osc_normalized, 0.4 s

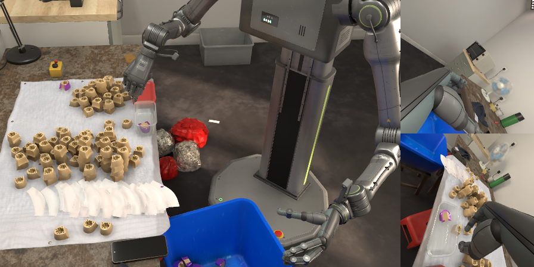R 409 -439 866, 2 -29 -96, 95 31 -8, 15, tips 18 33 148, 18 78 149, 7 52 89, -12 48 78, -25 47 71. L 655 360 914, 62 -78 -8, -78 -62 9, 114, tips 18 13 147, 25 -124 148, 5 -124 149, -15 -125 145, -33 -123 122. Camera 1425 634 1915, -61 -46 -65, -62 78 3

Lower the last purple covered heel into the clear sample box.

[0.072, -0.414, 0.147, -0.095, 0.036, -0.404, 0.35, -0.004, -0.072, 0.000, 0.001, 0.073, 0.000, 0.000, 0.000, 0.000, 0.000, 0.000, 0.000, 0.000, 0.000, 0.000, 0.001, -0.002, 0.000, 0.000, 0.000, 0.000, -1.00, 0.000, 0.000, 0.000, 0.000, 0.000, 0.000, 0.000, 0.000, 0.000, 0.000, 0.000, 0.000, 0.000, 0.000, 0.000]
